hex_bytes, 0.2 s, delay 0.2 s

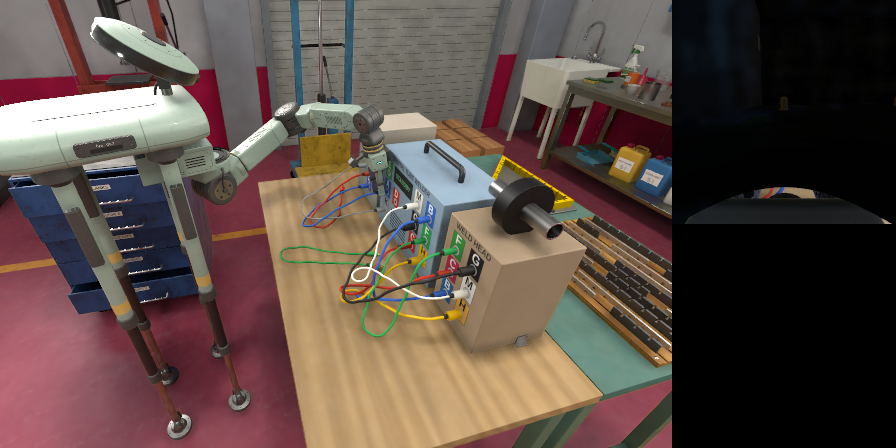R 148 580 1041, 21 97 6, 25 1 -97, 16. Base. Camera 1549, 0 57 82, 100 0 0

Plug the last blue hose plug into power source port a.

800800800800800800C50800800800
